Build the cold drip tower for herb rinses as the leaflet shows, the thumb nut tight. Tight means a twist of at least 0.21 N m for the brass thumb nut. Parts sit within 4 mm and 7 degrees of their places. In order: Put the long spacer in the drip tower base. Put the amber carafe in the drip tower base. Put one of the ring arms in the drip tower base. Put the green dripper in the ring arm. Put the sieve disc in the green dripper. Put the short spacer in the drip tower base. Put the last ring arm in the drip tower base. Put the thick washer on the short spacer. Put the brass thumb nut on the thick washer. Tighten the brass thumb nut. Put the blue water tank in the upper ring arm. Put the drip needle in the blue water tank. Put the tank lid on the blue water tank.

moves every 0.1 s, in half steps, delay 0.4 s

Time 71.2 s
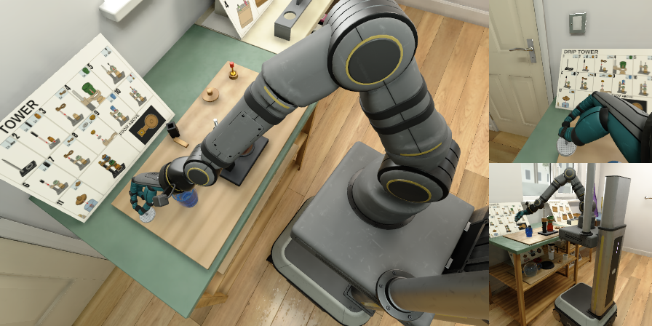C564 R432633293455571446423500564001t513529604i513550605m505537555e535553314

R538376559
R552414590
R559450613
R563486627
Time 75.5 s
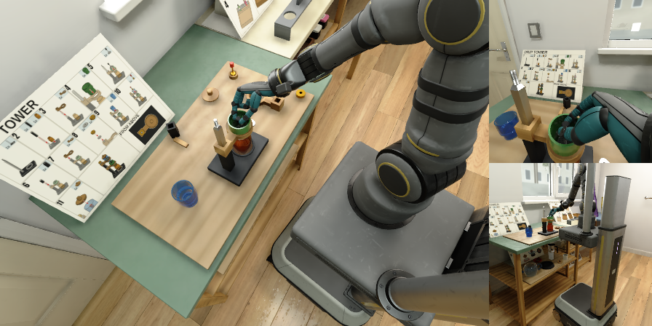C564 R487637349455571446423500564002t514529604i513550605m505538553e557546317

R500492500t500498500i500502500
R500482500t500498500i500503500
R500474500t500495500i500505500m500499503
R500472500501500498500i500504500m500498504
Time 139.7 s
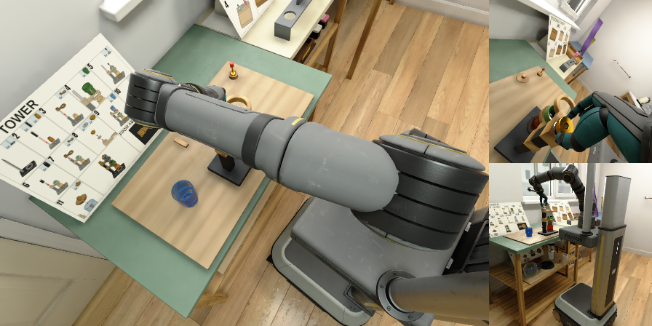C564 R477615333499600501571500571015t513520604i514557605m506538553e526564274

hold
hold
hold
R501500503500500500500
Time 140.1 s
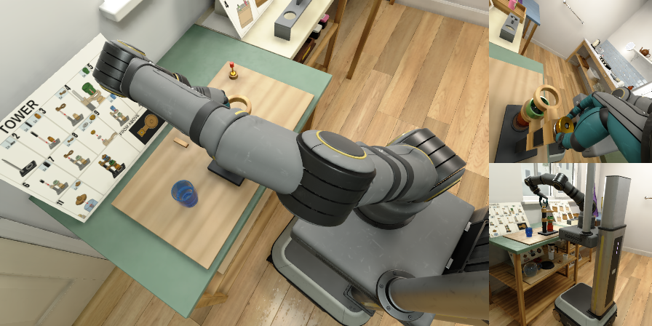C564 R477615333500600501599500516014t512520604i513557606m506538553e516571282

hold
hold
hold
R499498502499496502500t503509498i500492498
R499496502498492503500t501503499i500497499
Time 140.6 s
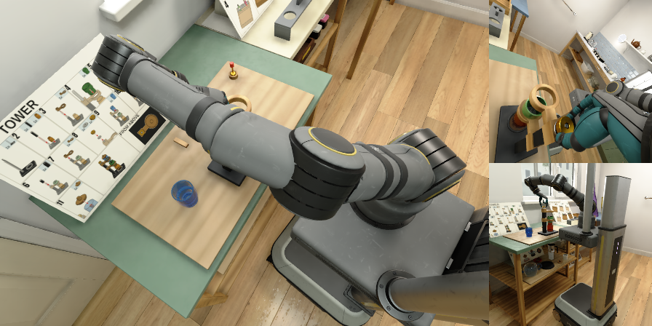C564 R477615333501600501599499512015t512520604i513557605m506538553e515571283

R499496502498480503500t500499500i500501500
R499496502499460502500t500498500i501501500
R499496502500426500500t500498500i501501500
R502496501500394500500t500497500i501501500e570450448
R502496501500372500500t500495500i500505500m500500501
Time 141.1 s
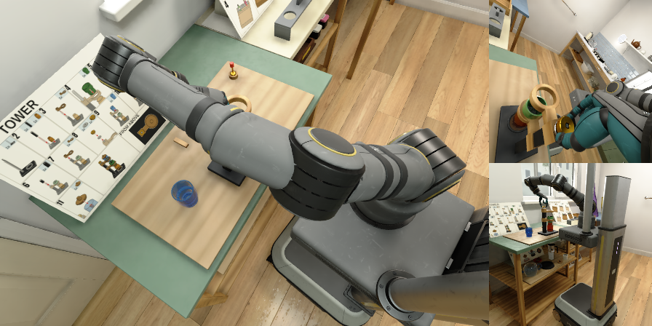C564 R477615333500600500599500514015t513520604i513558605m506538553e516571282

R502496501500364500500t500496500i499506500m500499505
R502496501502360501500i499504500e630420492
R500496500502360501500m500500505
R500498500502362501500m500500505
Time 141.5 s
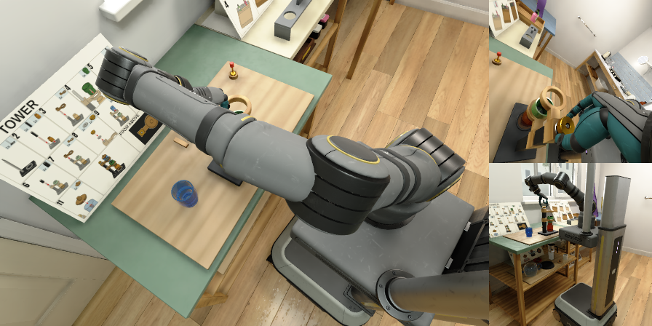C564 R476615333500600500583501555019t512517604i514560606m506538553e526564274

R500502500501364498500
R500508500501364498500m499500503
R500510500501366498500
R500506500500372500500m500500501
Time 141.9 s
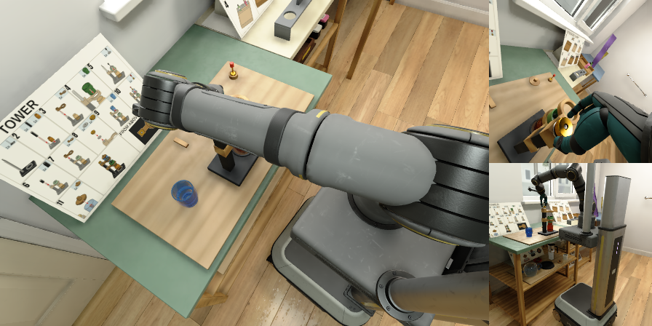C564 R477614333499600500517500599024t512514604i513565606m506537558e548550276

R499502502502380501500m500500501
R500498504501386503500
R499500506501390503500
R499498506499388502500
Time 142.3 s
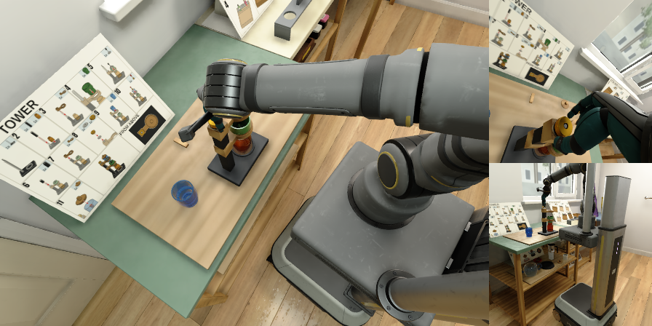C564 R477614332500600499441501580024t512514604i513565606m505537562e565545286

R498498503500382500500
R498496503501372503500
R498496503500364504500
R498496503498360503500
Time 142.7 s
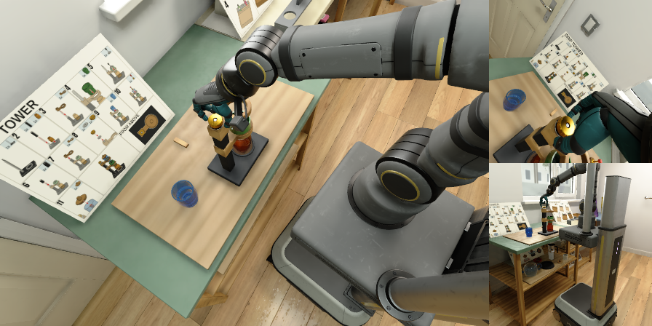C564 R477615332500600500403501526024t512514604i513565606m505537562e568543296

R499498502499360502500
R501498503499360502500
R502500504498362499500
R502500504498362499500
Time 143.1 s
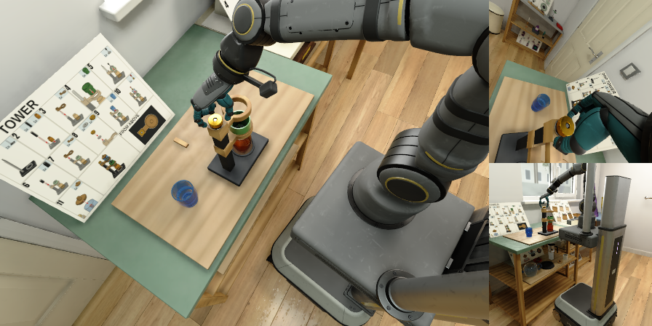C564 R476615332500600500412501453024t512514604i513565606m505537562e557544307

R502500501498362499500
R502498501500362500500
R502498501500362500500
R501498503501368498500
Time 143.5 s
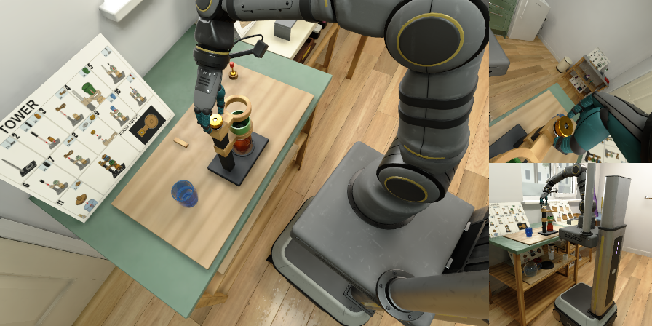C564 R476615333499600500475500403024t512514604i513565606m505537562e541551318

R501498503501404498500
R499498502501448498500
hold
R502498501
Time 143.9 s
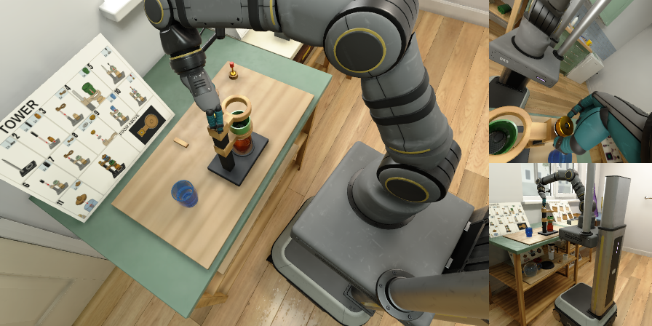C564 R476615332499600500554500416024t512514604i513565606m505537562e530559321

hold
R502498501500500500500
Rt500505501i500494500
R502500501500502500500t500510501
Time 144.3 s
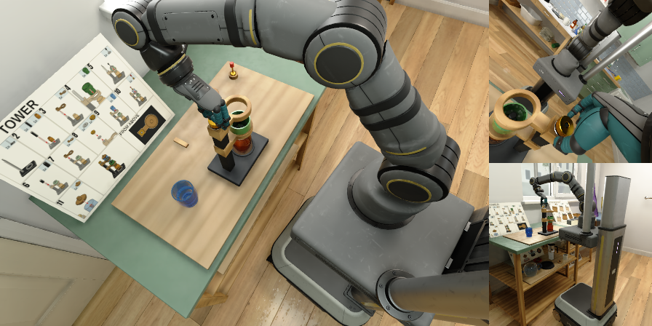C564 R476615333500600500578500437024t512514604i513565606m505537562e527560321

R502500501500506500500t500507500i500494500
R501500503500512500500t500506500i500494500
R501498503500520500500t500503499i500497499
R502498501500530500500t501508498i501492498m500500498
R502500501500552500500t502512497i501488497m500500497
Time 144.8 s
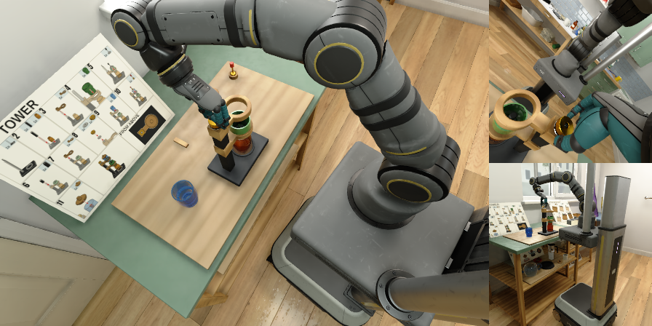C564 R476615332500600500578500437017t512519605i513560606m505537562e527560321

R502500501499586502500t502513497i501488497
R502498501499614502500t502514497i501488497m500500497
R501498503500630500500m500500497
R499498502500634500500
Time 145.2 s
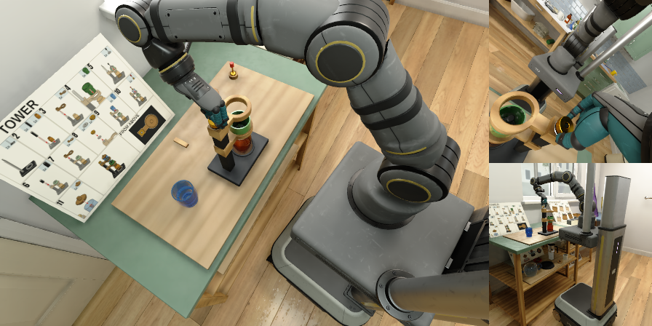C564 R476615333500600500569500427014t512520605i513558605m505537562e529559322

R499498502499636502500t503513497m500500497
R501498503499638502500
R502498501499636502500
R502498501497636501500m500500498
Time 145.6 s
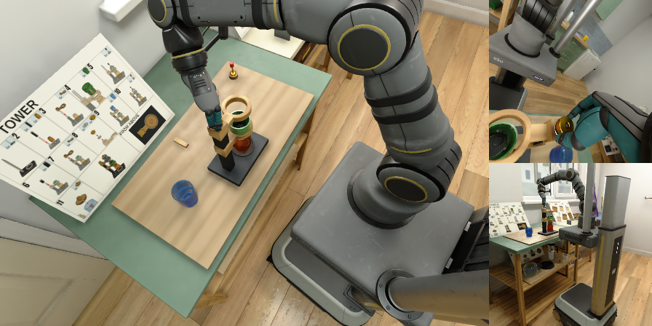C564 R476615333500600500510500401014t511521605i513558605m505537558e539552320

R501498503497636501500
R501498503500636500500
R502498501500634500500m500501498
R500498500502628501500
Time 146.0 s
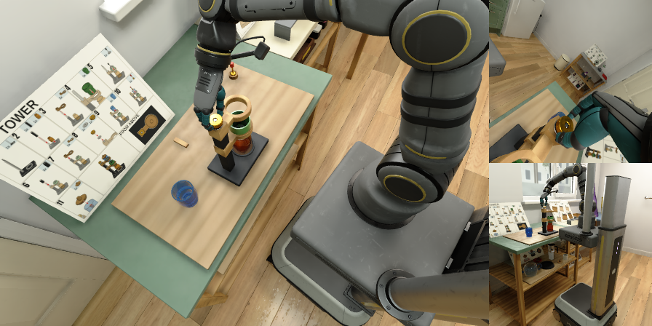C564 R476615333500600501435500424014t512521605i513558605m505537555e554545309

R499498502501620503500e530502432
R499498502501612503500
R499498502502612501500
R497498501503614499500e464514426
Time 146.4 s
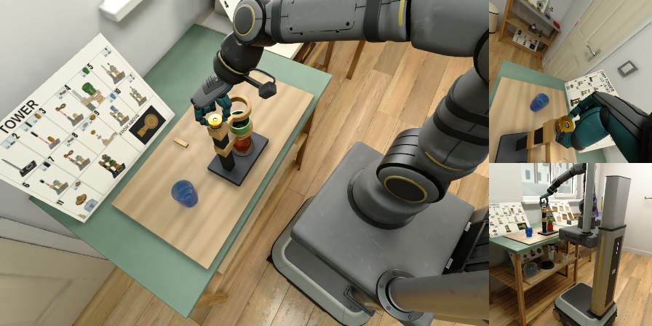C564 R477615333501600499400501495014t512522605i512559605m505537553e567543298

R499498502503620499500
R498498503503628499500e424524435
R498496503502634501500
R498496503502638501500
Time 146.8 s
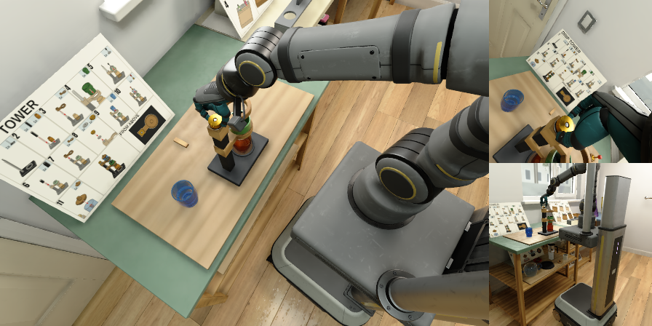C564 R477615333500600499419501559014t513522605i512559605m505538553e566544286

R501498503500638500500
R501500503498636499500
R501500503498636499500
R499500502498636499500e374576522
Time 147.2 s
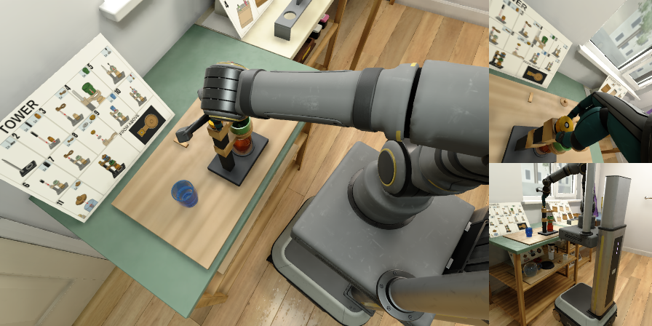C564 R477615333499600500481500598014t513521605i513558605m505538552e552549275

R499500502498612499500
R500498500498568499500
R500498500498530499500
hold
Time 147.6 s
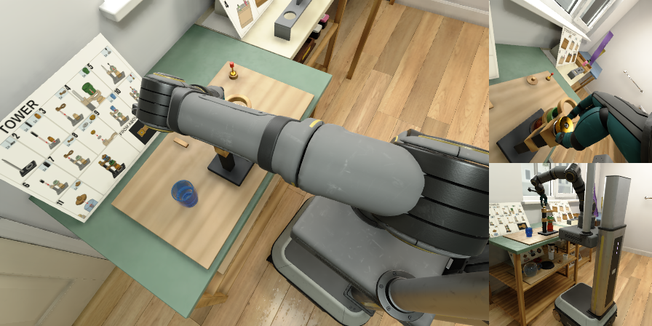C564 R477615333499600501558500581015t512520605i513557605m505538552e529562272

hold
hold
hold
hold
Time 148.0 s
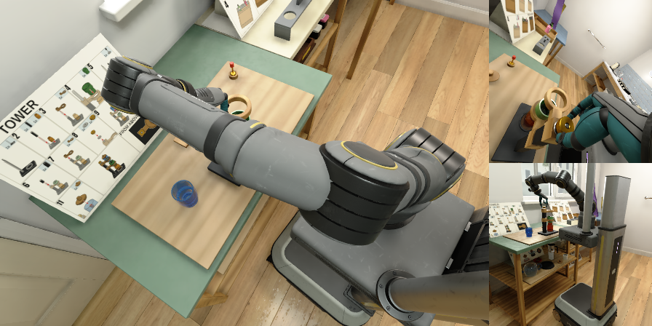C564 R477615333500600500585500552014t512521605i513557605m505538552e522567275

R501498503
R501496503
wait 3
R502498501499498502500t501507499i501494499
R502498501499494502500t500499500i500499500
R501498503500482500500i500501500
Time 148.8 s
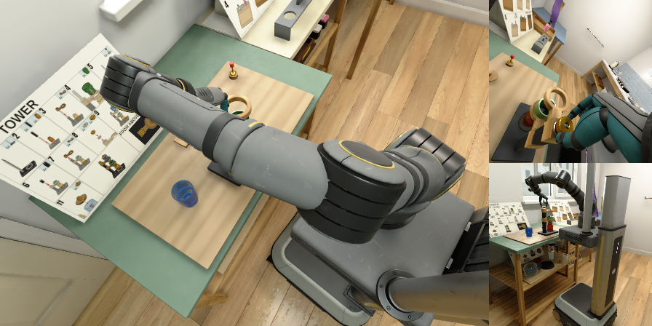C564 R476615333500600500586500552014t512521605i513558605m505538552e522567275

R501498503500464500500t500498500i500502500e529478489
R501498503500434500500t500498500i500502500
R502498501500408500500t500497500i500503500
R502498501500392500500t500495500i500505500m500499504e603436490
R502498501502386501500i500504500m500500505
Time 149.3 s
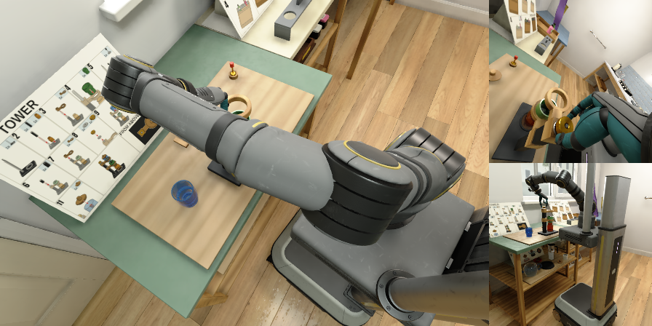C564 R476615333500600500580500560017t512519605i512560605m505538552e524565274

R501500503502384501500t501497500m500500505
R499500502502382501500m500500505
R500504500500382500500m500500504
R500506500500382500500m500499504
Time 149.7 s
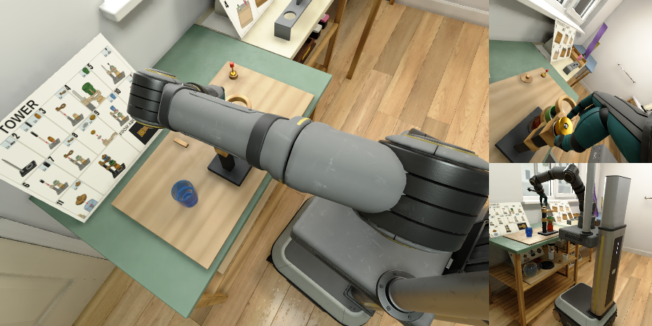C564 R477614333499600500534501594023t512515605i512564606m505537555e540555272

R500506500501382498500
R498504499500384500500
R499500502502388501500m500500501
R500498504501394503500
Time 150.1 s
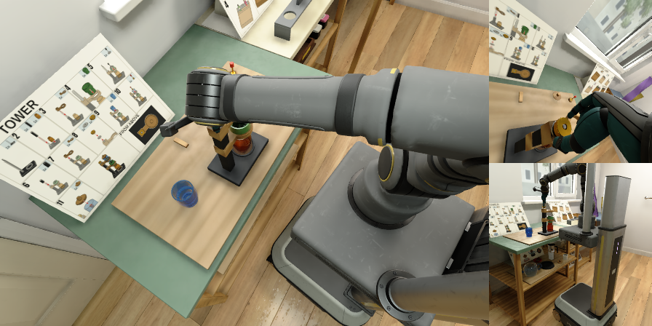C564 R477614333499600499465500594025t513514605i512565606m505537561e559546282

R499498506502420501500
hold
R498498503502482501500
hold
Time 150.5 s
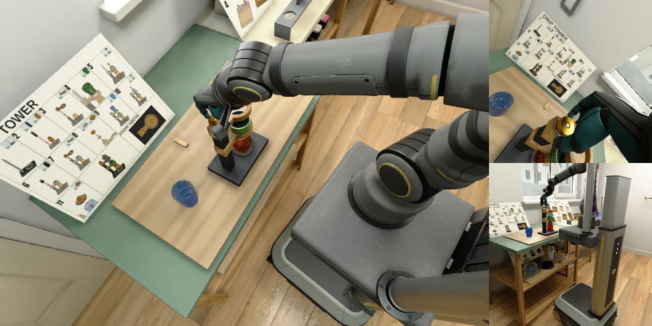C564 R477615332500600499414500552024t513514605i512565606m505536562e568544290

hold
hold
R501500503498502499500t500505500i500495500
R502502501498506499500t500506500i500494500
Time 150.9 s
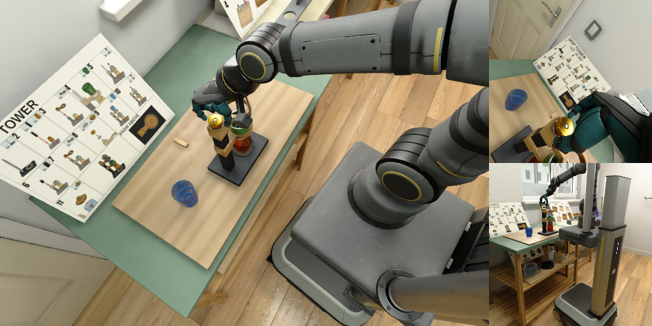C564 R476614333500600500406499534024t513514605i512565606m505536562e569543293

R501502503498510499500t500506500i500494500
R501500503500516500500t500506500i500494500
R501498503500526500500t500505500i500495500
R501500503500540500500t500504499i501496499
R500500500500566500500t500508498i501491498m500500498
